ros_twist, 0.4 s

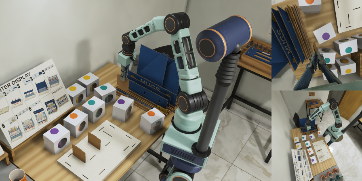R 480 -240 191, 8 -3 -100, 24 97 -1, 3. Base. Camera -108 1189 1388, 26 -72 -64, -91 -40 9

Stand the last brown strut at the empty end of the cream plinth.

twist: {linear: {x: -0.038, y: 0.268, z: 0.013}, angular: {x: 0.01, y: -0.01, z: 0.02}}
gripper: {position: 0.000}
cmd_vel: {linear: {x: 0.000, y: 0.000}, angular: {z: 0.000}}
